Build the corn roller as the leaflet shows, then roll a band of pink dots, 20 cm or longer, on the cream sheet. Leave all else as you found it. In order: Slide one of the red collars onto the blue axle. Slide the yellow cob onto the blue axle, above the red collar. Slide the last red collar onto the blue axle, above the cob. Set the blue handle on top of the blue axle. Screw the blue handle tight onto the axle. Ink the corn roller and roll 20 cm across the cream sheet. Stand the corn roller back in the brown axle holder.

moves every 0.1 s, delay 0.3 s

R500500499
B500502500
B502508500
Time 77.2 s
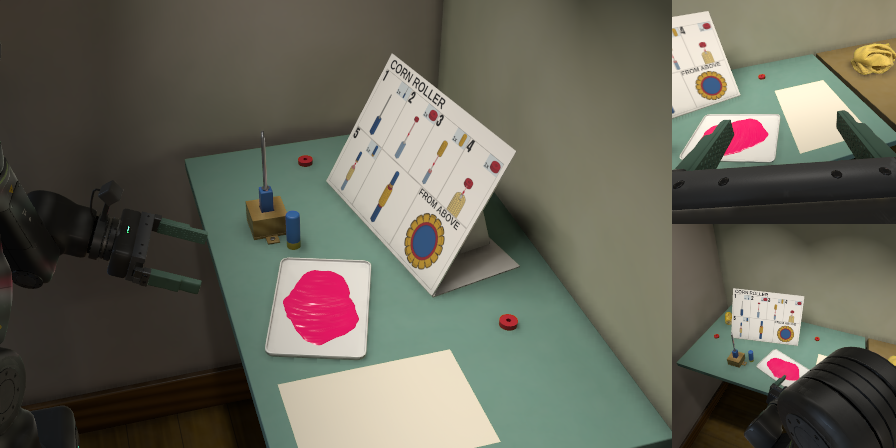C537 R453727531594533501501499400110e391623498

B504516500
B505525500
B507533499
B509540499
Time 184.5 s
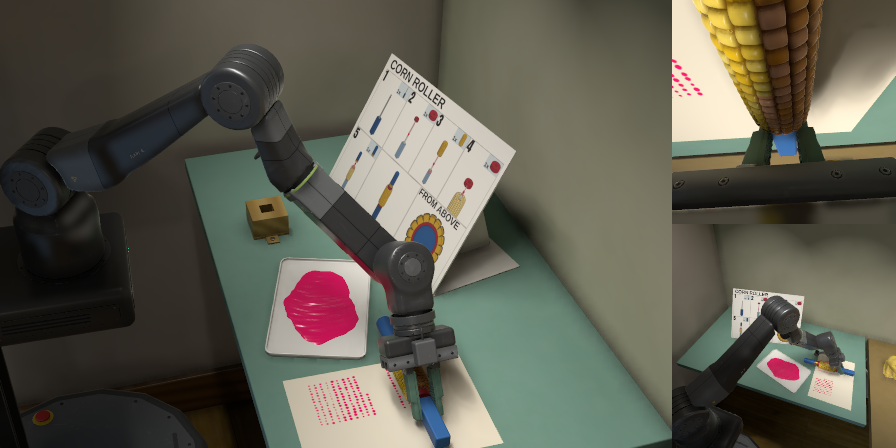C537 R541781503515583446596500526023e471675567

R519499506
R509493503
R501485502
R494475505
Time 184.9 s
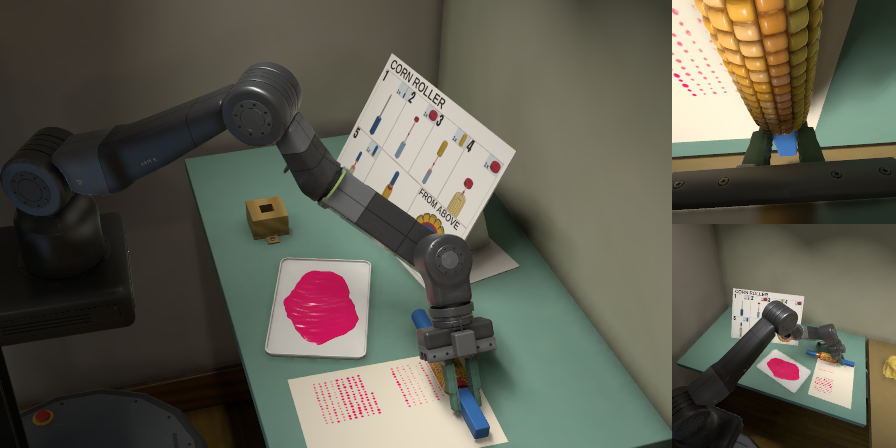C537 R554781507514583446596500526023e476683570

R487471512500501500500
R475474523500503500500
R464481532500506500500
R459486537501509500500
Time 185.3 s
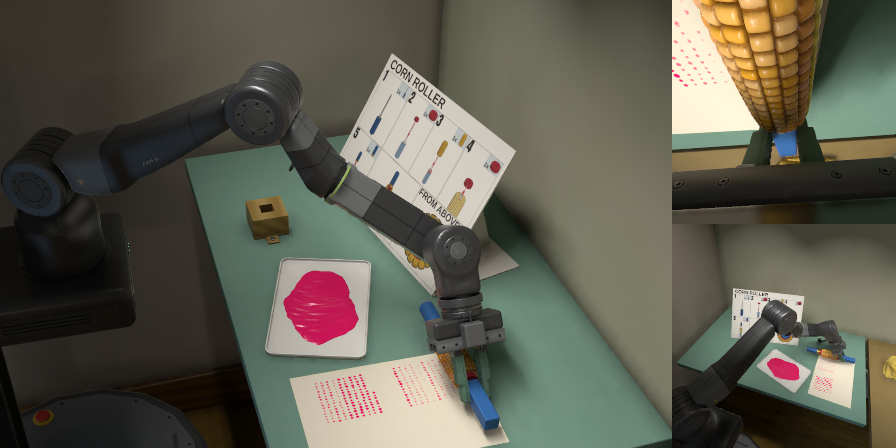C537 R555776508515582445596500526023e475680571

R458490539501511501500
R457494539501511501500
R457496539501511500500
R457497539501512500500
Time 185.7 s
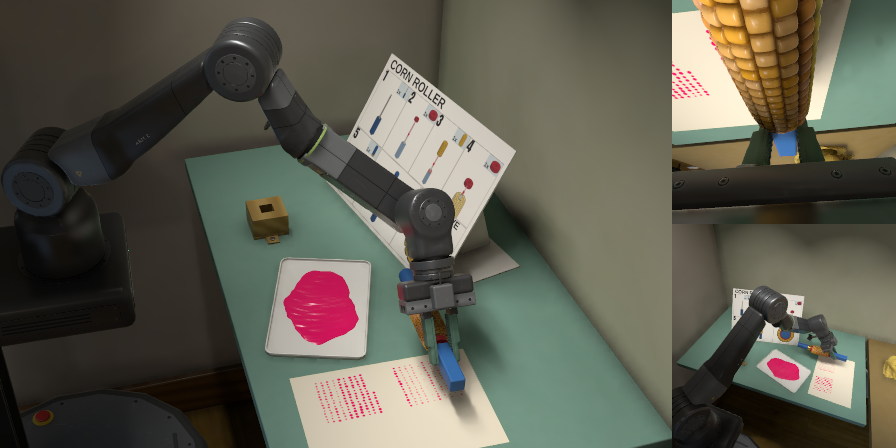C537 R540767523510582444599500517023e466662581

R458500539500511501500
R461506537500509501500
R466511532501506500500
R478514520501503500500
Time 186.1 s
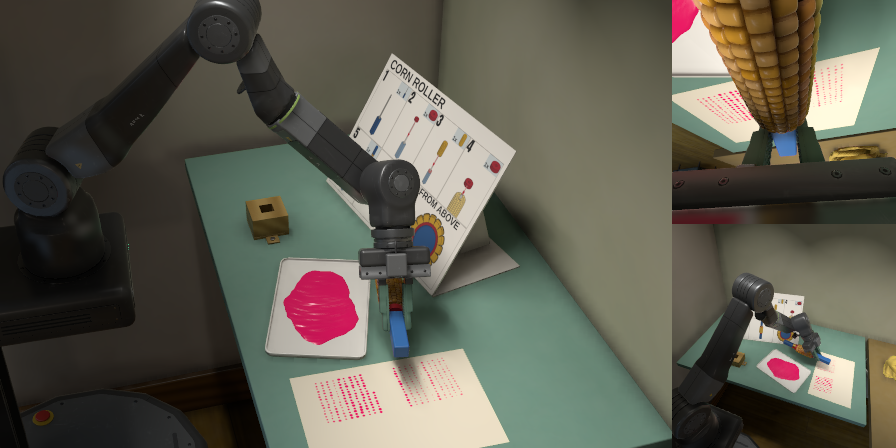C537 R525766538502582443600500502023e461654588

R490514509
R497510503
hold
hold
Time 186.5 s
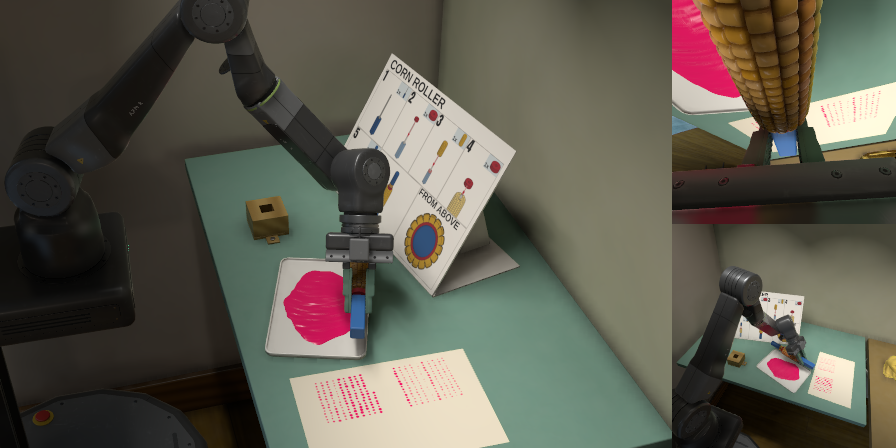C537 R511770551496582443600500493023e458651595

hold
hold
R499506501501501500500
R499512501
R499513500
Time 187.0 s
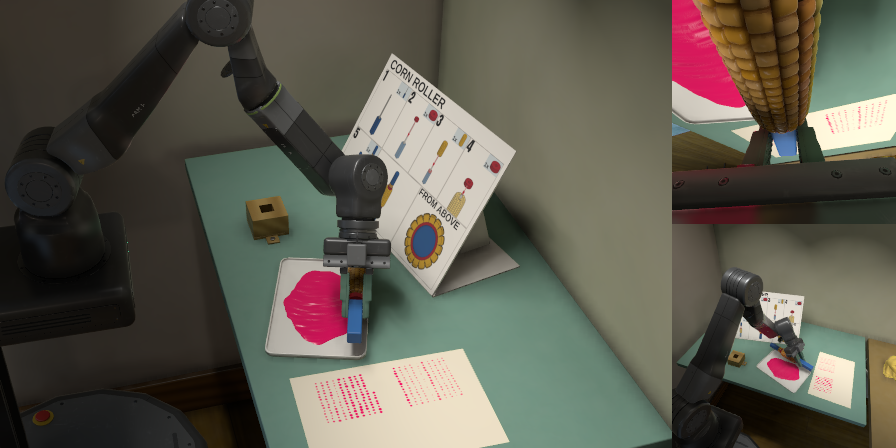C537 R511773551496582443600500493023e459652596

R498511500501500499500
R492506501
R485502502
R475500502
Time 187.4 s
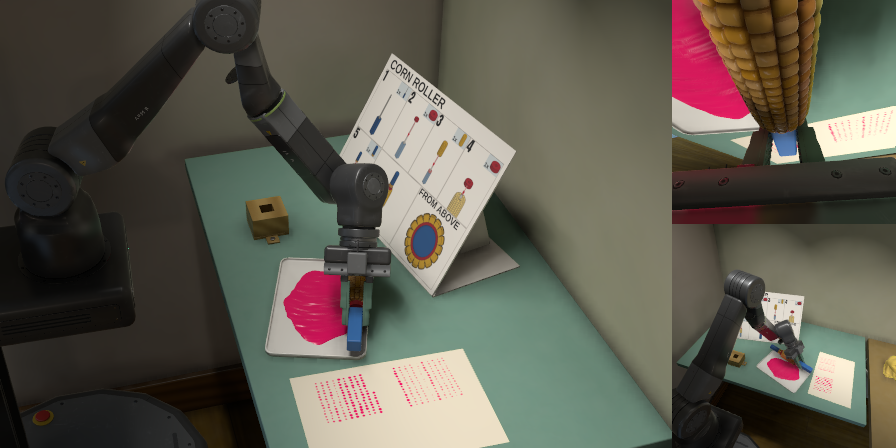C537 R511779551495582443600500492023e462656595

R468501502
R464501502
R463500503
R463500502
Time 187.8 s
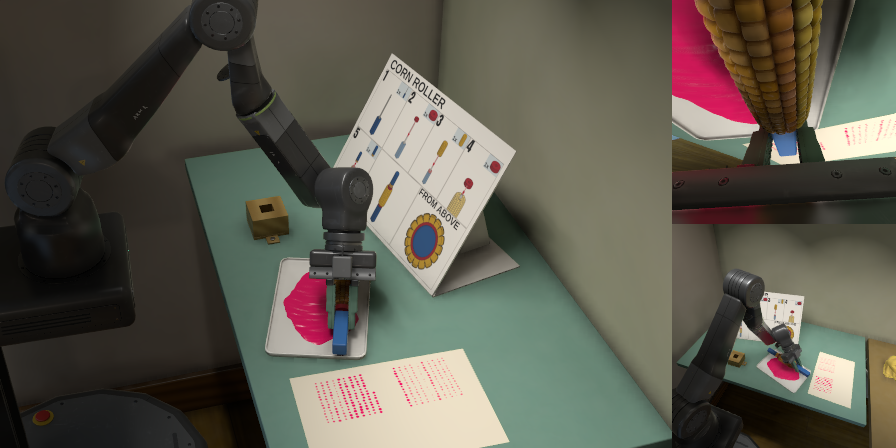C537 R501780552496582444600500492023e459653595

R465500502
R472500502
R480499501
R490494500
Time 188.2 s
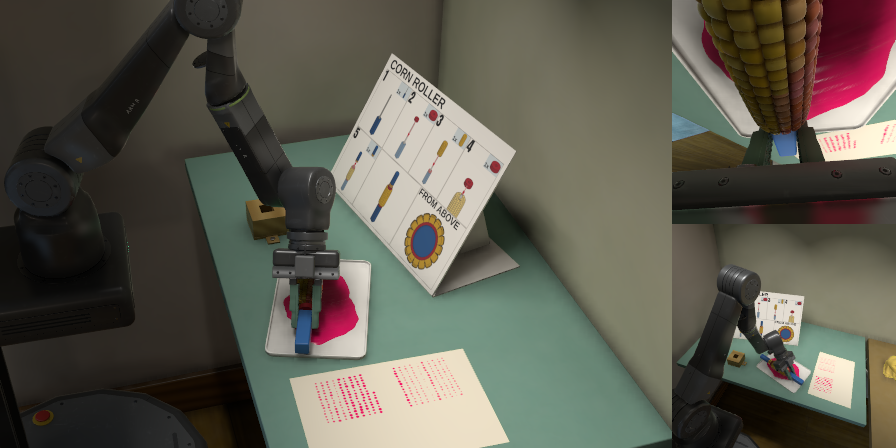C537 R488780553496583444600500492023e456649595

R499489500
R512489500
R524493499
R534497498
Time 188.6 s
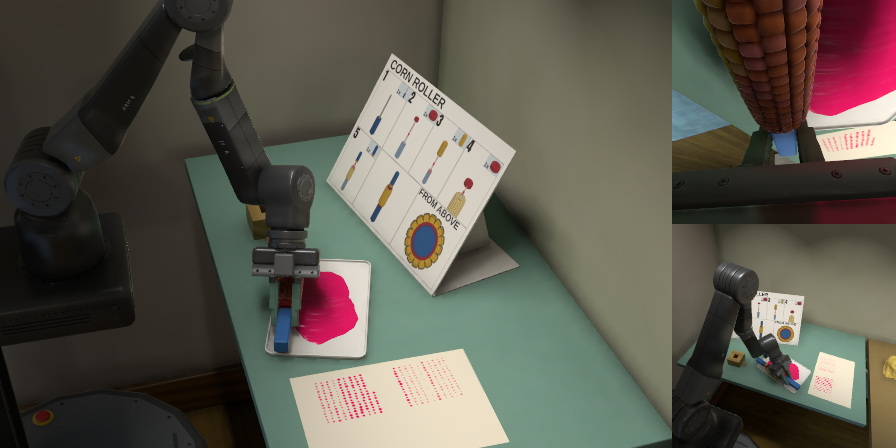C537 R481779553496582444600500492023e453646595

R540498498
R541498499
R539499499
R532500499
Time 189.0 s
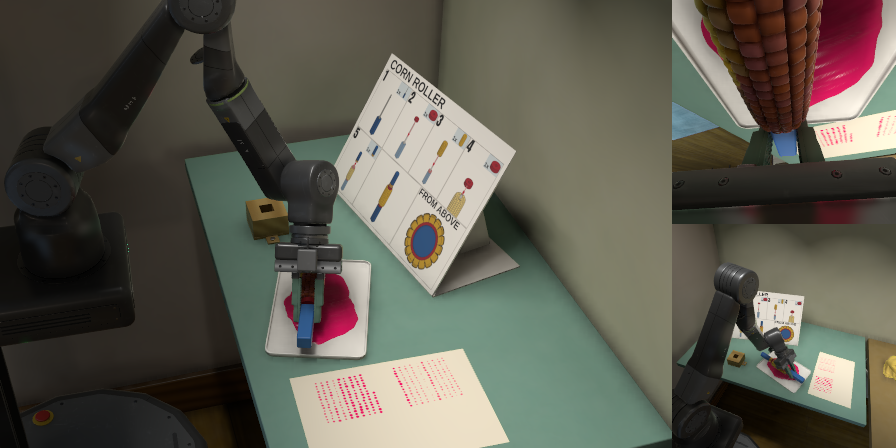C537 R493776552495582444600500492023e454647595

R523502499
R512505499
R503506500
R494504501
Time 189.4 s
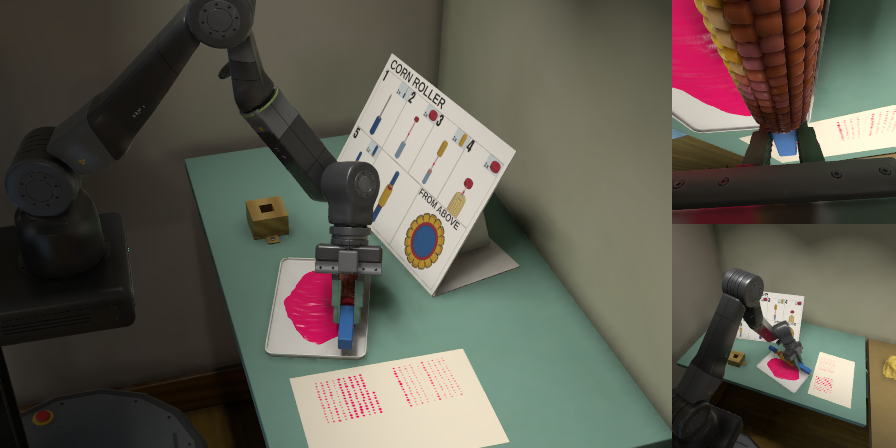C537 R508777552495582444600500492023e460653595

R485502502
R475501502
R468501502
R464501502
